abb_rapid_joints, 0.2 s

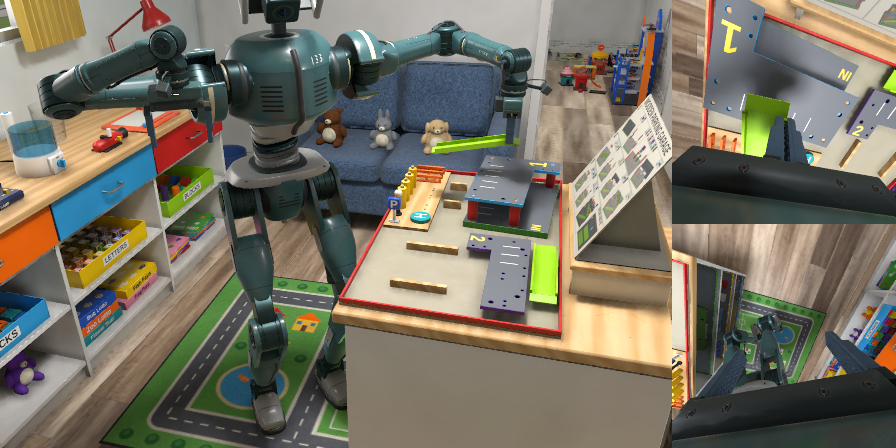R joints 139 86 -101 138 -58 112 -111, 239 -313 347, 0 -1 -100, -19 -98 1, 110. L joints 74 107 -76 107 -86 87 53, 288 548 214, 2 0 -100, 79 -61 1, 3. Torso joints 391. Base. Camera 1575 -523 800, -82 35 -46, 41 91 -3
T_ROB_R: MoveAbsJ [139.1,85.8,-101.4,138.3,-58.0,111.9,-110.5], vmax, fine, tool0;
T_ROB_R: g_MoveTo 110.0;
T_ROB_L: MoveAbsJ [74.4,106.7,-75.6,106.9,-86.0,87.1,53.0], vmax, fine, tool0;
T_ROB_L: g_MoveTo 3.2;
Set_torso [391.5];
Set_base [0.0,0.0,0.0];

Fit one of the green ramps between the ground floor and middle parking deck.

T_ROB_R: MoveAbsJ [139.0,85.9,-101.5,138.4,-58.2,111.8,-110.6], vmax, fine, tool0;
T_ROB_L: MoveAbsJ [74.4,105.1,-74.6,101.8,-88.0,87.7,64.5], vmax, fine, tool0;
T_ROB_L: g_MoveTo 0.3;
Set_torso [392.3];
